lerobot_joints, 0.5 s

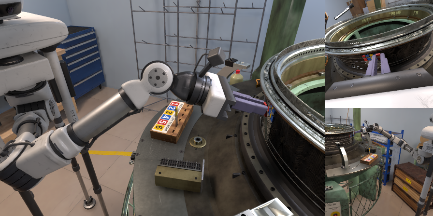R joints 25 97 -62 85 -113 51 -154, 917 276 1326, 73 61 -30, 64 -77 0, 11. Torso joints 683. Base. Camera 1046 -135 1575, -60 59 -53, 72 70 -4
{"j1.pos": 25.1, "j2.pos": 96.5, "j3.pos": -61.8, "j4.pos": 84.5, "j5.pos": -113.5, "j6.pos": 51.1, "j7.pos": -154.5, "grip.pos": 10, "t1.pos": 682.9, "forward.pos": 0.0, "left.pos": 0.0, "turn_left.pos": 0.0}

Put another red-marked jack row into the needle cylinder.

{"j1.pos": 24.2, "j2.pos": 96.8, "j3.pos": -62.1, "j4.pos": 83.2, "j5.pos": -113.5, "j6.pos": 50.8, "j7.pos": -154.8, "grip.pos": 0, "t1.pos": 682.9, "forward.pos": -0.1, "left.pos": 0.2, "turn_left.pos": 0.0}
